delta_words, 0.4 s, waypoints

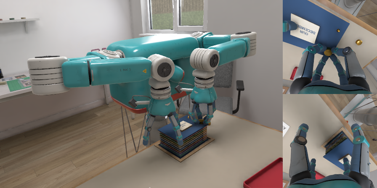R 42 357 579, 1 100 0, 79 -1 62, 126, tips 0 -73 123, 72 0 123, 0 69 125, -72 0 123. L 188 362 653, 0 100 0, -30 0 95, 14, tips 0 14 122, 21 0 123, 0 -13 122, -9 0 119. Base. Camera 1308, -3 36 93, 100 8 0

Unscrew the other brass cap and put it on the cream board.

R down 2 away 1 tipleft 1 close 1t500500500m500504498 L left 6 up 2 near 1 cw 15 open 16t500509500i507500500m500489500r488500502 B500500500
